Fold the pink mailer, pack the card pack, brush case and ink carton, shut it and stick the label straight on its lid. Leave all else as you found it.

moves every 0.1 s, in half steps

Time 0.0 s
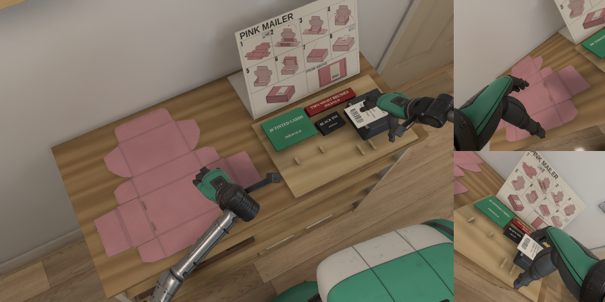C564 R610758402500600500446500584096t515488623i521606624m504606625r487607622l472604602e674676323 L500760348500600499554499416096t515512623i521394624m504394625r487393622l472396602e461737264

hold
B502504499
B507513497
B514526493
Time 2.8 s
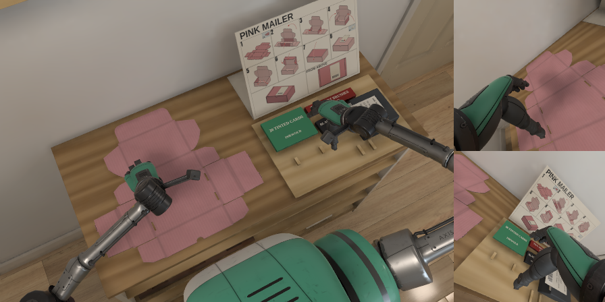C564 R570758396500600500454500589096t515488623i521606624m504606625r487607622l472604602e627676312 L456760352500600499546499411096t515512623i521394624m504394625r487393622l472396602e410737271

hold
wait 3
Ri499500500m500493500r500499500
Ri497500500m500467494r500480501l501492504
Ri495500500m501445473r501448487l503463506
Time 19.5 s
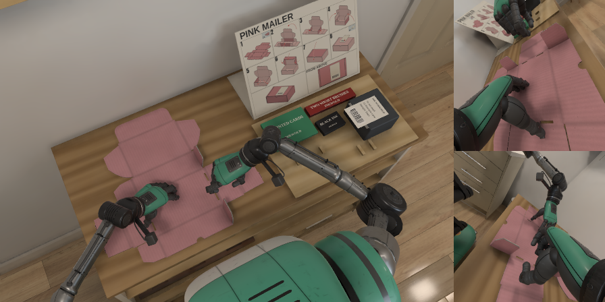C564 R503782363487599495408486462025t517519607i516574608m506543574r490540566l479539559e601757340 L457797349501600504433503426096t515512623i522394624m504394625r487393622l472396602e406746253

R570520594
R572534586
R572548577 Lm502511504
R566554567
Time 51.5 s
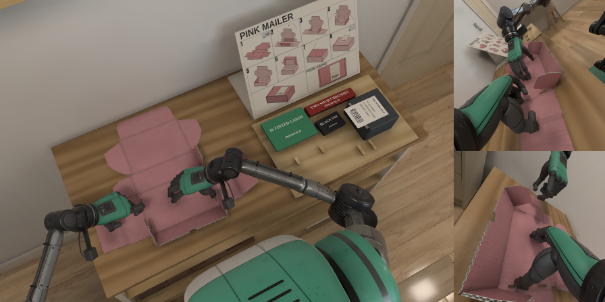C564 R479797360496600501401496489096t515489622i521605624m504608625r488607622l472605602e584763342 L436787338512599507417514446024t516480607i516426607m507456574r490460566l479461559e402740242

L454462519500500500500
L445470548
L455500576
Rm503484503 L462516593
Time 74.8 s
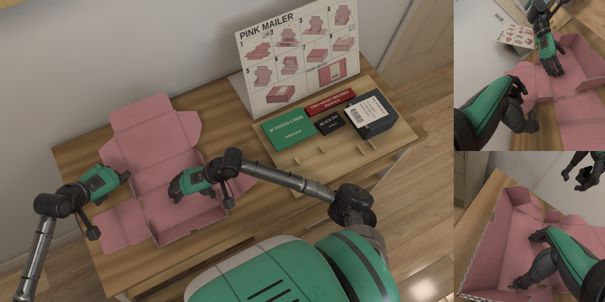C564 R478797359496600501401496487096t517488622i521597627m505601625r488607622l472605602e583763342 L429765352498598522429514431025t516481607i516426608m506456574r490460566l479461560e400733245

Ri500499500m501487504
Rm501488503
Rt499504500m501489503
Rm501490503
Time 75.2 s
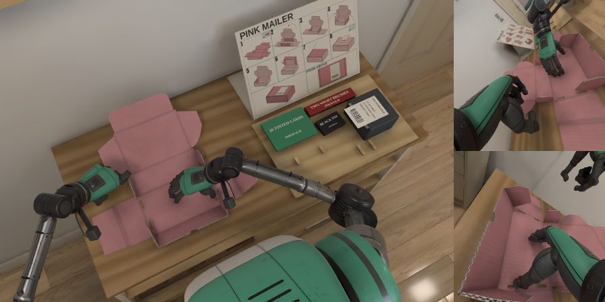C564 R479797359495600501401495487095t517489622i521596626m505602626r488607622l472605602e584763342 L429765352498598522429514431025t516481607i516426608m506456574r490460566l479461560e400733245

Rm501491503
Rm501492503
Rm501492503
Rm501493503
hold
Ri500501500m500494503
Ri500507499m500495503
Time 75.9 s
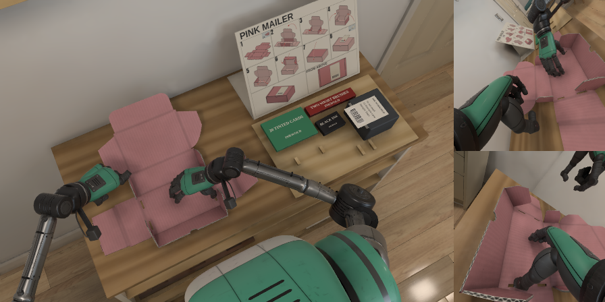C564 R479797359495600501401495487095t516490622i521597626m504603626r488607622l472605602e584763342 L430765352498598522429514431025t516481607i516426608m506456574r490460566l479461560e400733245

Ri500509498m500496502
hold
Rm501497502
hold
Rm501498502
hold
Rm500499502
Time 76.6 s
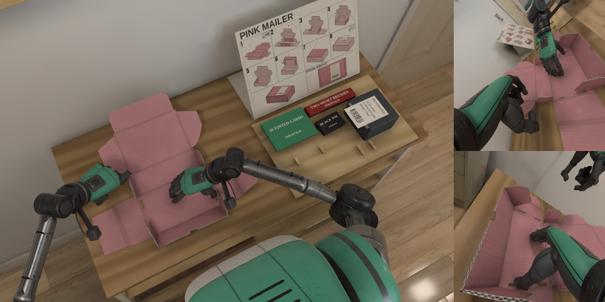C564 R479797359495600501401495487096t516491622i521605624m504604625r488607622l472605602e584763342 L430765352498598522429514431025t516481607i516426608m506456574r490460566l479461560e400733245

Rm500499502
Rm500500502
hold
Rm500501502
hold
Rm500502502
hold
Rm500503502 Li500499500
Lt500507507i499489504m500498509r500500503
Rm500504502 Lt501523514i500469507m499482530r499494523l501502509
Lt500539509i503454501m498443540r495464546l497487536
Rt499501500m500504501 Lt497546492i505459494m498420523r493424539l493447543
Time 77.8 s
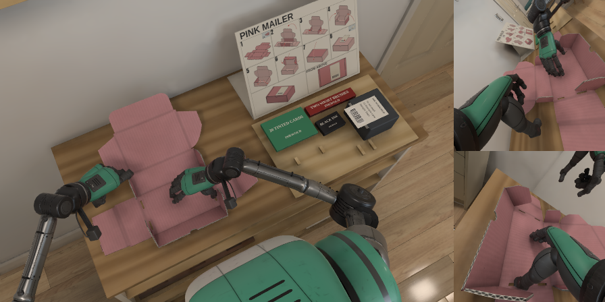C564 R480797359495600501401495487096t516491622i521605624m504604626r488607622l472605602e584763342 L430765352498598522429514431072t517503620i516395615m505437606r489453593l480463574e400733245

Rm500505501 Lt497533486i505476492m499437504r497418513l487417515
Ll491431490
Rm500505501 Lt501509493m501488495r504479491l499467482
Lt501502498r502493496l502490490
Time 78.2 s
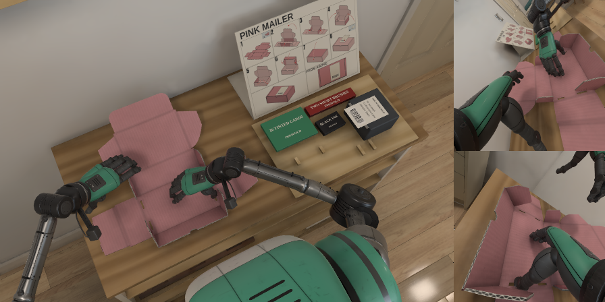C564 R480797359495600501401495487096t516491622i521605624m504605626r488607622l472605602e584763342 L430765352498598522429514431096t514535607i521371607m504375610r486374607l468382591e400733245

Rm500506501 Ll501495494
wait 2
Rm500507501
hold
Rm500507500
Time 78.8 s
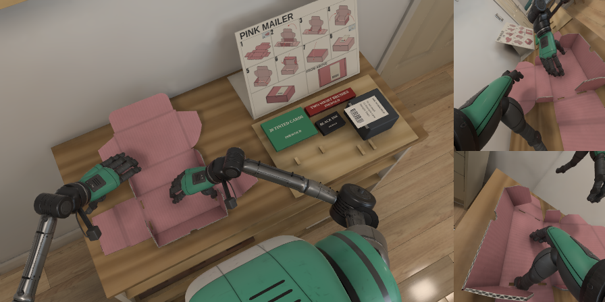C564 R480797359495600501401495487096t516492622i521605624m504605625r488607622l472605602e584763342 L430765352498598522429514431096t515536606i521371607m504370608r487369605l469375584e400733245

Rm500508500
hold
hold
Rt498501501
Rm499508500
Rm499509500
hold
hold
Rm500510500
R501540498t499500500
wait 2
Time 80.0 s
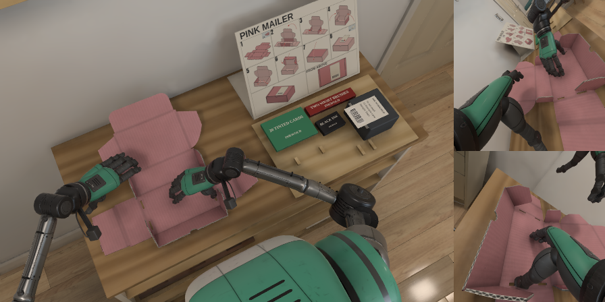C564 R480797359496600501401496487096t515492623i521605624m504609625r488607622l472605602e584763342 L430765352498598522429514431096t515536606i521371607m504370608r487369605l469375584e400733245

Rm500508499
Rm500505500
Rm500502500
Rm500498501
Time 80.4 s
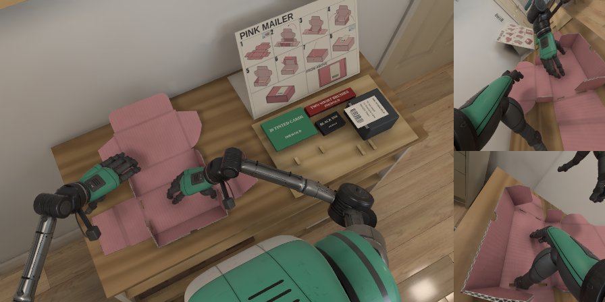C564 R479798359498600501401498487096t515491622i521605624m504616624r488607622l472605602e583763342 L429765352498598522429514431096t515536606i521371607m504370608r487369605l469375584e400733245

Rm501495502
Ri501501500m501493502
R504538500m501491503
Rt500502500m501489503
Rm501487503
Rm501486504
Rm501484504
Rm501482504
Ri501502499m501481504
Rm501479504
Ri501503499m501478504
Rm501476504
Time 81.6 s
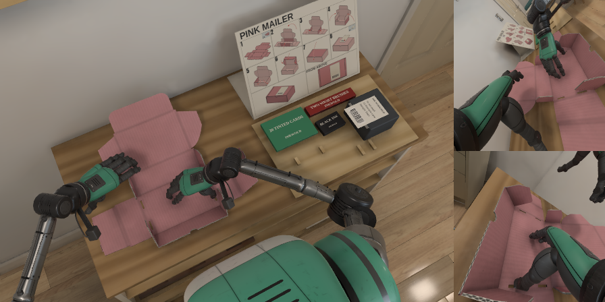C564 R479798359497600501401497487096t515489622i521604625m504614623r488607622l472605602e583763342 L429765352498598522429514431096t515536606i521371607m504370608r487369605l469375584e400733245

R509540500i501505499m501475504
Rm501473504 Li500501501m500501501
Ri500502499m501472503 Lt501495505i498506506m499519507r500508504l500501502
Ri499500500m501471503 Lt501488511i496514512m500558501r500542510l501518515
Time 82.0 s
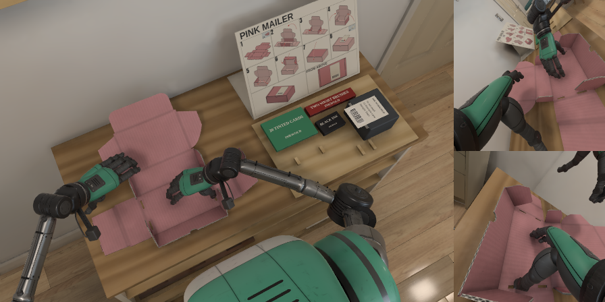C564 R479798359497600501401497487096t515488622i522608623m504613624r488607622l472605602e583763342 L429765352498598522429514431096t515535607i521372609m504374611r487371606l469375584e400733245

Ri499498501m501470503 Lt501481514i495519514m501577477r501580489l506560519
Rm501471503 Lt500482511i496518511m502561461r502576465l509580490
Lt500487506m502528469r504544456l507562461
Rm501474503 Lm501508486r502512473l504526461
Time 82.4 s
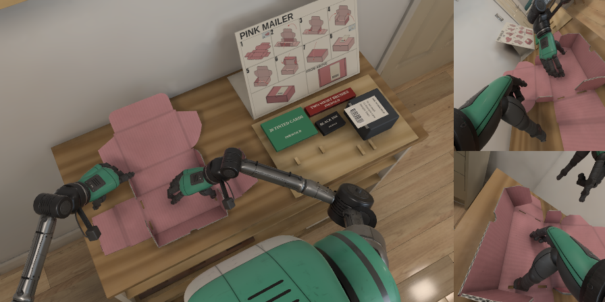C564 R479798359496600501401496487096t515488622i521606624m504606624r488607622l472605602e583763342 L429765352498598522429514431076t515515622i515393623m506454580r489458579l477457581e400733245

Rm500475503 Lm500502494l502504482
Rm500477503 Lr501500494l501500494
Rt499504501 Lm500501498r500500498l501500498
Lr500500498l500500498
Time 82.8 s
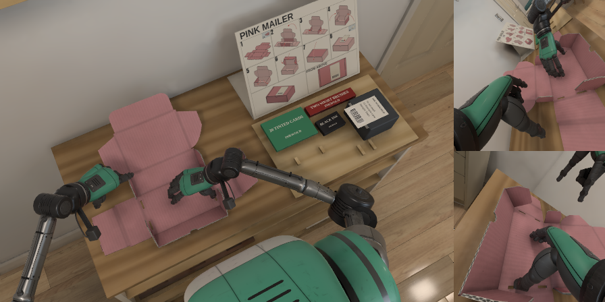C564 R478797359495600501401495487096t515488622i521606624m504604625r488607622l472605602e584763342 L429765352498598522429514431072t516512623i515394624m506457575r490460568l479461561e400733245

Rm500478503 Lr500500499l500500498
Rm500479503 L496504503t500492502i500507502
L489518492497506496500t500487502i500513502r500500499
Rm500480503 L478534477494512494500t500485500i500516498
L470544466490516493500t499488495i500512494
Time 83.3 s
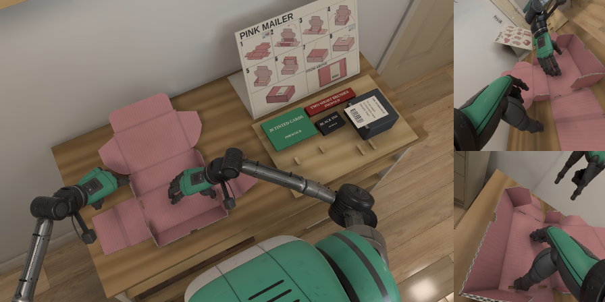C564 R479797359495600501401495486096t515488622i521606624m504604626r488607622l472605602e584763342 L428768349500598521427514434053t516500625i515408625m506457575r490460566l478461560e400733243

Rm500481503 L469546465490516493500t499490489i500510487
L469546465490516493500t500489484i501511485
L470544466490516493500t501490487i501510489
Rm501482503 L470544466489516494500t500494493i500503495
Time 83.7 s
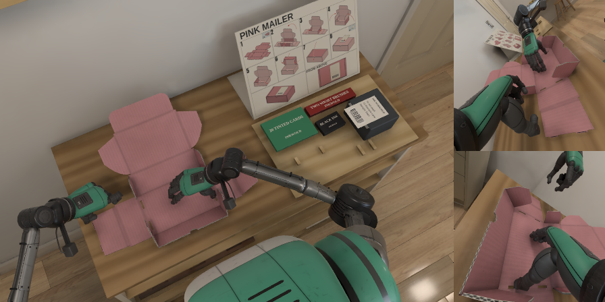C564 R479797359495600501401495486096t515488622i521606624m504604626r488607622l472605602e584763342 L422777341507599514420514442030t516485609i516423609m506457575r490460566l478461560e400735240

L470544468489516494500t500496497i500502499
Rm501483503 L475544471491512495500t500499499i500503499
Rm500483503 L481542476494510494500t500496499i501507498m500500498r500500498l500500499
L487542482495506497500t500499500i500501500m500500499r500500499l501500500
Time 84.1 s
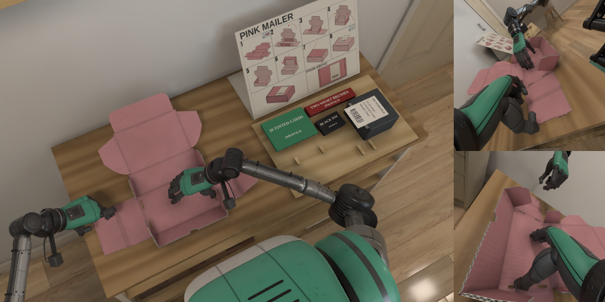C564 R479797359495600501401495487096t515488622i521606624m504605626r488607622l472605602e584763342 L417785334512599508416514448025t516482606i517427607m506457574r490460566l478461559e401737239

Rm500484503 L492540489i500498501r500500501
L497540494m500500501r500500501l500500501
L496538495
Rm500485502 L496536498
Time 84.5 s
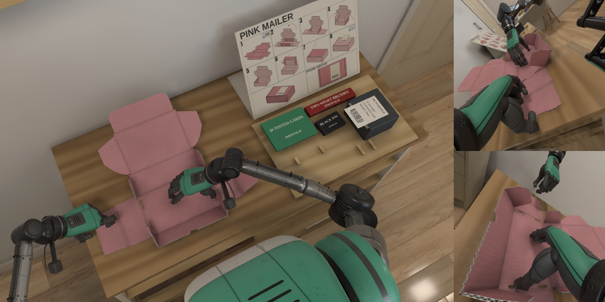C564 R479797359495600501401495487096t515488622i521606624m504605626r488607622l472605602e584763342 L417792331512599507415514449025t516481607i517426608m506457574r490460566l479461560e402739238

L497534501
L500532504e501502503
Rm500486503 L500530504
L500520504
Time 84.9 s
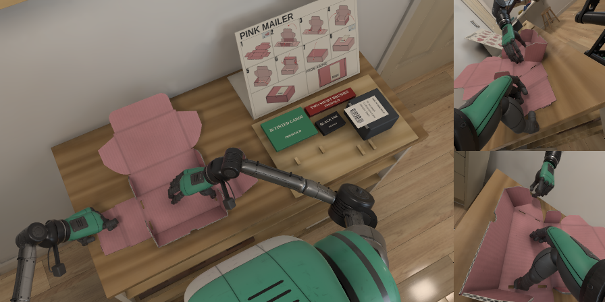C564 R479797359495600501401495487096t515488622i521606624m504605625r488607622l472605602e584763342 L417798331512599507415514449025t516481607i517425608m506457574r490460566l478461560e402740238

L500512504
Rm500487503
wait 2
Rm500487503
Rm500488503
Rt500503501 L495502504
hold
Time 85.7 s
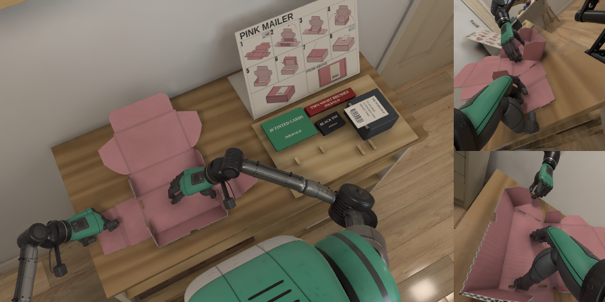C564 R479797359495600501401495487096t515489622i521606624m504605625r488607622l472605602e584763342 L417799331512599507415514449025t516481607i517425608m506457574r490460566l478461560e402740238

hold
Rm500489503
hold
hold
hold
Rm499490503
hold
hold
hold
Rm500491503
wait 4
Rm500492502
hold
hold
Rm499492503
hold
hold
Rt501503500
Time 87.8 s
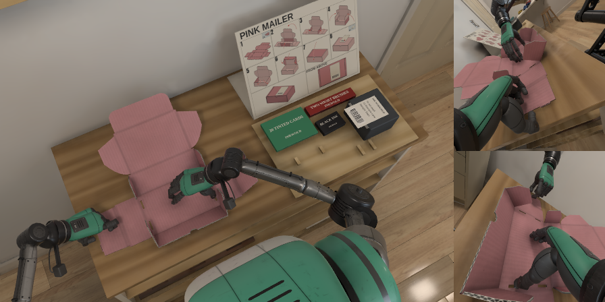C564 R479797359496600501401496487096t515489622i521606624m504606625r488607622l472605602e584763342 L417799331512599507415514449025t516481607i517425608m506457574r490460566l478461560e402740238

Rm500493503
hold
R506542501
hold
Rm499492503
hold
hold
hold
hold
hold
hold
Rm499493503
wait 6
L498506504
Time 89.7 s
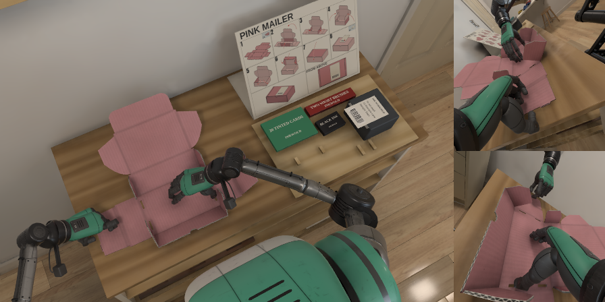C564 R479797359495600501401496486096t515490622i521606624m504606625r488607622l472605602e584763342 L417799331512599507415514449025t516481607i517425608m506457574r490460566l478461560e402740238

L498510504
L498514504
L497514505
L497514505
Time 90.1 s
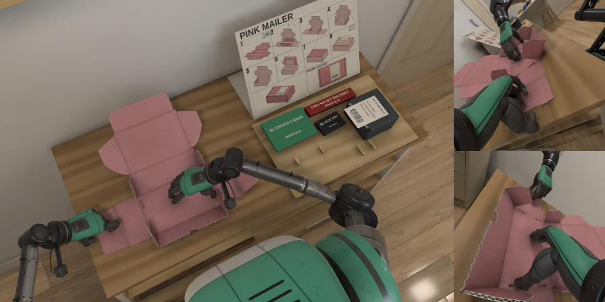C564 R479797359495600501401496486096t515490622i521606624m504606625r488607622l472605602e584763342 L417801331512599507415514449025t516481607i517425608m506457574r490460566l478461560e402741239

L497514505
L498502504
Rm499493503 L498502504
hold
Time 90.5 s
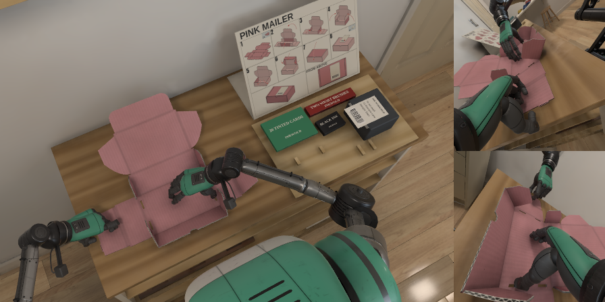C564 R479797359495600501401495486096t515490622i521606624m504606625r488607622l472605602e584763342 L417801331512599507415514449025t516481606i517425608m506457574r490460566l478461560e402741239

hold
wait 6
L504504509500498500500
L511504513
L515504515
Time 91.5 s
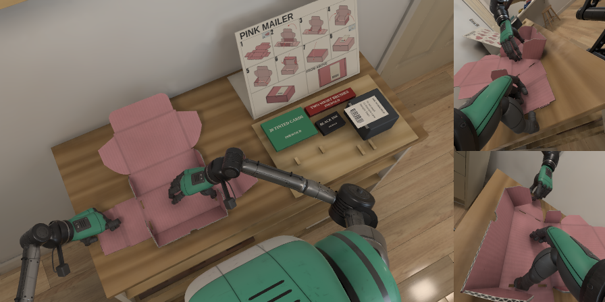C564 R479797359495600501401495486096t515490622i521606624m504606625r488607622l472605602e584763342 L418801332512599508416514448025t516481607i517425608m506457574r490460566l478461560e403741239

L514502512
L510496510
L509486509t501498499
L510474510t501496498
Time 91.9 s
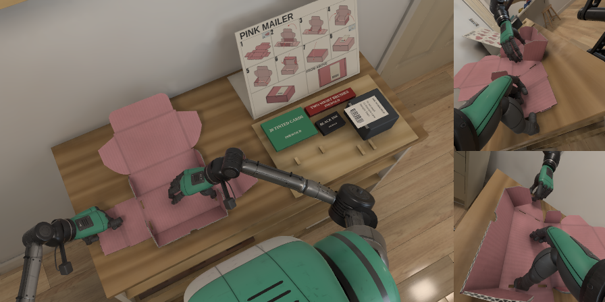C564 R479797359495600501401495486096t515489622i521606624m504606625r488607622l472605602e584763342 L419800332511599507416514448028t516484608i517425608m506457574r490460566l478461560e402741239

L514464512
Rm499494503 L524460515t502495497
Rm499495503 L533460520t502494497
L545466526t502494497
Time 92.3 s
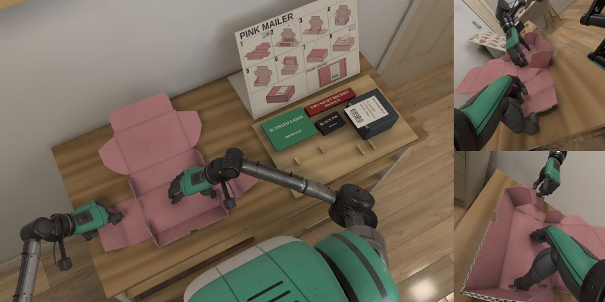C564 R479797359495600501401495486096t515489622i521606624m504606625r488607622l472605602e584763342 L421791334511599508416513448027t517483607i517425608m506457574r490460566l478461560e402739239

L554476531t502494497
L562488533
Rt502502501 L552496530t502497499
L510472515499496497500t502500501e496488503
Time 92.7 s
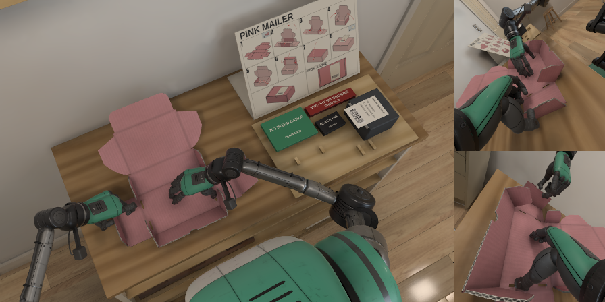C564 R479797359495600501401495486096t515490622i521606624m504607626r488607622l472605602e584763342 L432785339511599507415513448020t517476604i517425608m506457574r490460566l478461560e402739243

L463436501503490499500t502502502e489468483
L438406501507482504500t499503502e485458472
R506542501 L441406509511480506500t498503502e490464476
Rm499495502 L464440513507484504500
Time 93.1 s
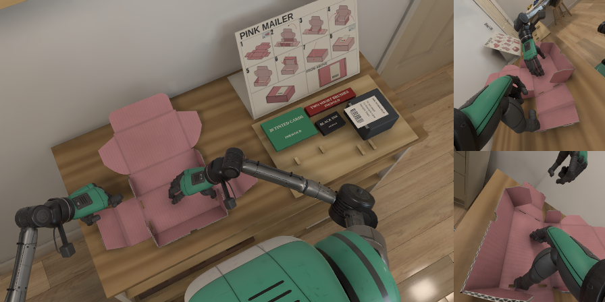C564 R479797359495600501401495486096t515490622i521606624m504606626r488607622l472605602e584763342 L423769339508599513421514441023t518479606i517425608m506457574r490460566l478461560e400732239

L483478511
Lt499501500
hold
Rm499496502
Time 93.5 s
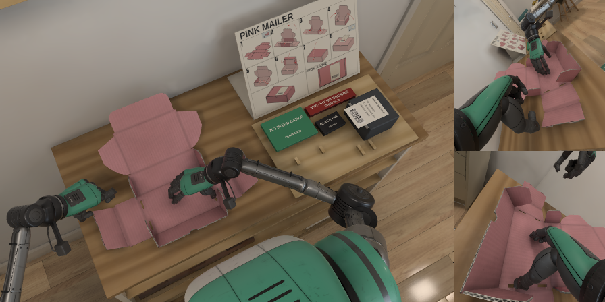C564 R479797359496600501401496486096t516489622i521606624m504606625r488607622l472605602e584763342 L421766340507599514423514438024t516481606i517425608m506457574r490460566l478461560e400731239

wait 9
Rm498497502
hold
hold
hold
Rt502502500
Rm499497503
hold
hold
hold
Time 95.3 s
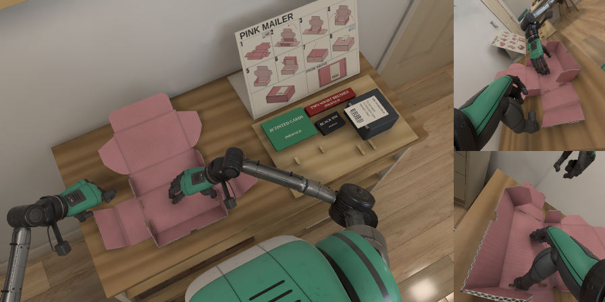C564 R479797359495600501401495486096t516490622i521606624m504607625r488607622l472605602e584763342 L421766340507599514423514438024t516481606i517425608m506457574r490460566l478461560e400731239

hold
hold
hold
hold
hold
hold
hold
Rm498496502
hold
hold
hold
hold
hold
Rt502502501
hold
hold
hold
hold
Rm499497502
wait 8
Rm498497503
Rt503502500
hold
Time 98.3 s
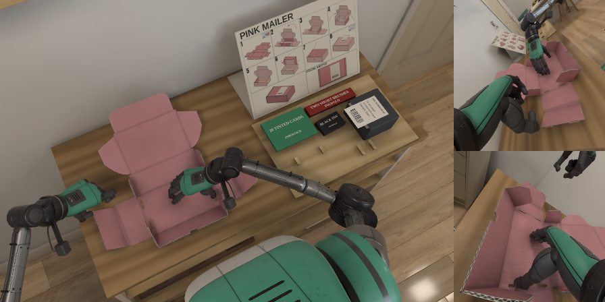C564 R479797359496600501401496486096t516490622i521606624m504606625r488607622l472605602e584763342 L421766340507599514423514438024t516481606i517425608m506457574r490460566l478461560e400731239

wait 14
Rm499497502
hold
hold
Rm498496502
hold
hold
Lt500505506i499492504m500498506r500500502
Lt501519513i500473507m499486525r499499514l501501507
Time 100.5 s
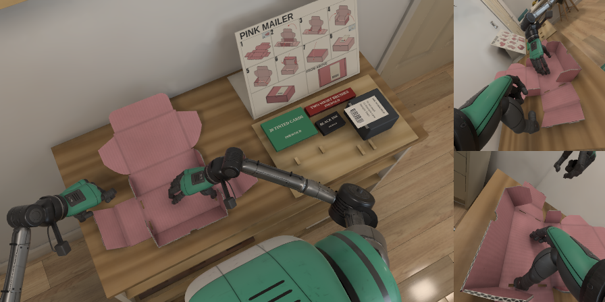C564 R479797359495600501401496486096t516490622i521606624m504607625r488607622l472605602e584763342 L421766340507599514423514438027t516482608i516424609m506456576r490460566l478461560e400731239

Lt500536511i502463505m498450540r496473543l499491532
Lt498546496i504462498m498429529r495432544l494455544
Lt497537487i505474493m499433508r497420523l490418518
Li503484493r500437496l491425491
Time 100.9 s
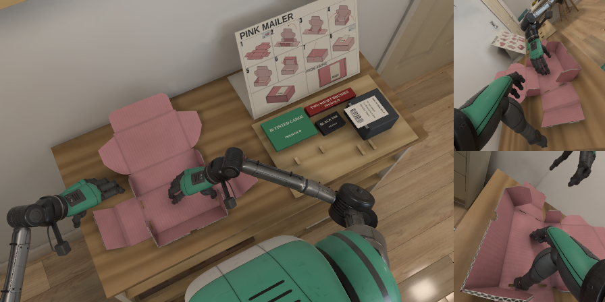C564 R479797359495600501401496486096t516490622i521606624m504607625r488607622l472605602e584763342 L421766340507599514423514438096t515530613i520379612m504389615r485400616l473417607e400731239

Lt500506494i502491495m500482494r502471489l496459478
Lt501502498m500492496r502488493l500489489
Lr501495497l501497496
Ll500497496
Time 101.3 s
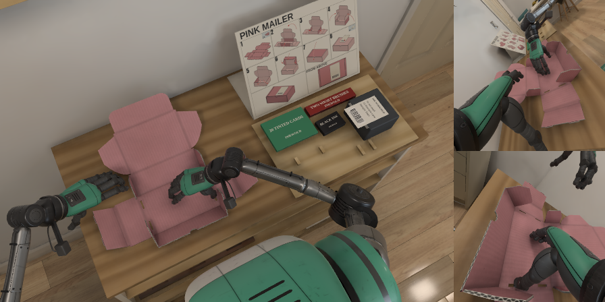C564 R479797359495600501401496486096t516490622i521606624m504607625r488607622l472605602e584763342 L421766340507599514423514438096t515536606i521370607m504370608r488369605l470377586e400731239

hold
hold
R504496500 L494504506491490491500t500496504i500505504m500504504r500505504l502505505
R504454500 L494502508483480482500t500490509i500510509m500510509r500510509l502510510
R501424498497508494500t501500501 L493500510478476477500t500488509i500511510m500511510r500512510l502511510
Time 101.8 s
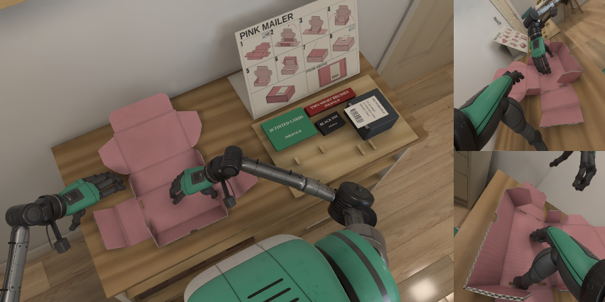C564 R480795359499600500401499486096t518491622i521606624m502604627r488607622l472605602e583762343 L421767340512599509428515432096t515533610i521374611m504374612r488374608l472383592e400732239

R501418494499514497500t498497501m501501499 L495496504478476477500t500490507i500512509m500512509r500512509
R504446484499524497500t497497500m502503498 L497494501478474477500t500493504i500507505m500506504r500506504
R502474479499534497500t498498500 L496496503481474476500t500495503i500505503m500505503r500504503
R501492478497540496500 L495500504481474476500t500498501m500501500r500502501l499497498
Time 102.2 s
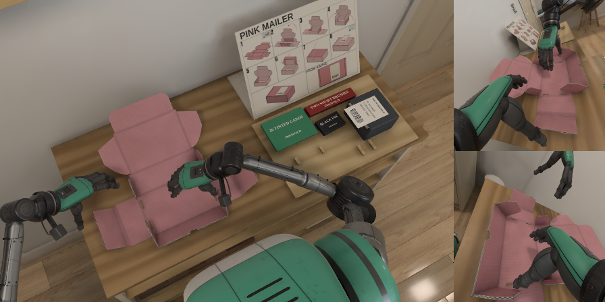C564 R480783357500600499400500502096t516488623i521606624m504606625r488607622l472605602e583760345 L420765341527596498443514419096t515521618i521385619m504385620r488384617l473392599e400732242

R500494479497540496500 L495500504478474477500t500502498i500505502m500504501
R501494478497540496500 L495498504478474477500t500505497i500501500m500501500
R501492478499540497500 L496498503478474477500t500499501m500499500
R501492478499540497500 L495500502478474477500t500491504i500503501m500501500
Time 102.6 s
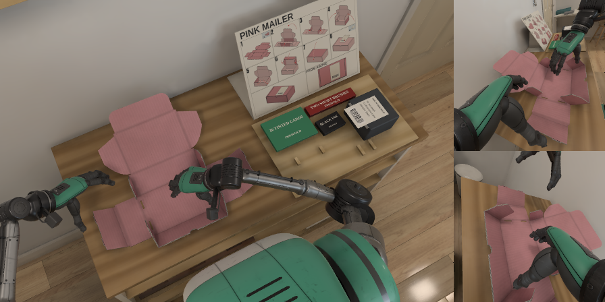C564 R480781352502600498405502530096t516488623i521606624m504606625r488607622l472605602e582762344 L420765342544589490461509408096t515523617i521388620m504387621r488386617l472389597e400732243

R501494478499538497500 L496500503478476477500t500482506i499509503m500504501
R502494476497538496500 L495500502480476478500t500501499i500499500m500500501
R501494478497540496500 L496500503481474476500t500505498m500498500e497496496
R501492478499540497500 L495500502479474475500
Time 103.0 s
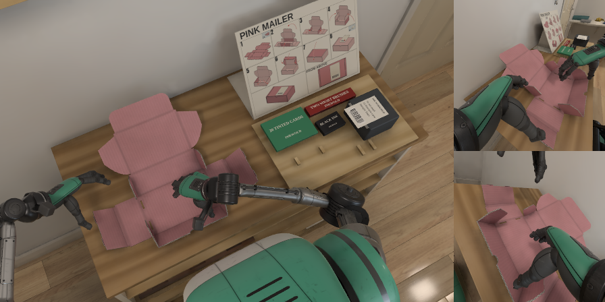C564 R480780348503600496417505555096t516488623i521606624m504606625r488607622l472605602e578765342 L420764342559579486479499402096t515517620i521389621m504387622r488386617l472389597e400732243

R501492478499538497500 L495500502478474477500i500498499
R502492479499538497500 L496498503480474478500
R501494478497540496500 L496500503480474478500
R501492478498540495500 L496502503478476477500
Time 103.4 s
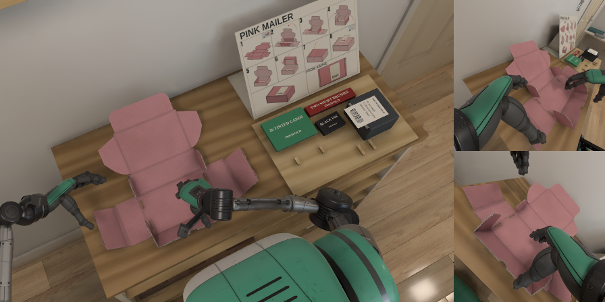C564 R481778343503600494435506576096t516488623i521606624m504606625r488607622l472605602e571767340 L420764343574567488496486401096t515519619i521387620m504386621r488386617l472389597e400732242

R500496479498538495500 L494506506478476477500
R500516484499532497500 L496510512479474475500
R498540492499524497500 L496514516480474478500
R496570503 L494516520480474478500
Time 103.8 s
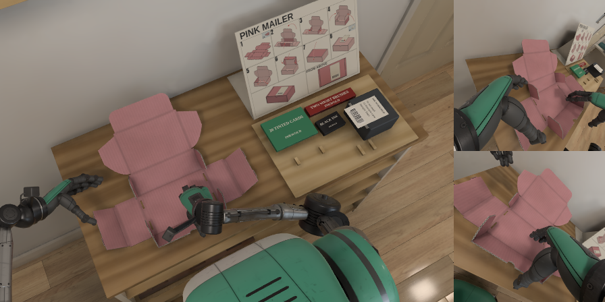C564 R480781340503600493455508589096t516488623i521606624m504606625r488607622l472605602e565770337 L419765345585552493510471405096t515519619i521387620m504386621r488386617l472389597e400734243

R495588509500504500500e533512486 L495516522478474477500
R498584508 L494518524479474475500
R500562504 L494518524480476478500
R500532500 L493518521480476478500
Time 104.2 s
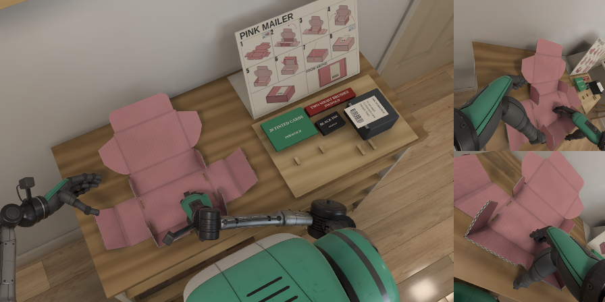C564 R479796342503600493456507590096t516488623i521606624m504605625r488607622l472605602e570772335 L418768350593537502520455413096t515519619i521387620m504386621r488386617l472389597e401735246

L495518522478474477500
Rm500502501 L494520524478474477500
Rm500501502 L493520526478474477500
L496520525478474477500e502502508
